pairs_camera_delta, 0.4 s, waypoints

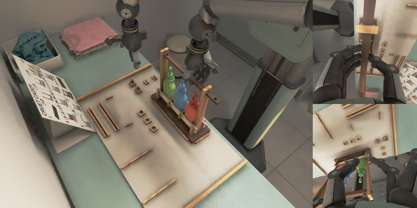R -90 -172 919, 1 60 80, -35 -75 57, 25, tips 0 -22 144, 23 102 129, 0 20 146, -23 103 129. L 144 -91 852, 5 57 82, -82 50 -29, 12, tips 0 15 144, 23 -15 146, 0 -15 146, -23 -15 146. Base. Camera 949, -1 -60 -80

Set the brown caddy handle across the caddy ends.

R: position x=+0 y=+0 z=+0 grip=+1 thumb thumb_x=+0 thumb_y=-1 thumb_z=+0 index index_x=+0 index_y=+0 index_z=+0 middle middle_x=+0 middle_y=+0 middle_z=+0 ring ring_x=+0 ring_y=+0 ring_z=+0 | L: position x=-5 y=-6 z=+4 rotation rx=+0.0 ry=+0.0 rz=+0.1 grip=-12 thumb thumb_x=+0 thumb_y=-19 thumb_z=-10 index index_x=+0 index_y=+10 index_z=-4 middle middle_x=+0 middle_y=+11 middle_z=-4 ring ring_x=+0 ring_y=+10 ring_z=-4 | base forward=+0 left=+0 turn_left=+0.0
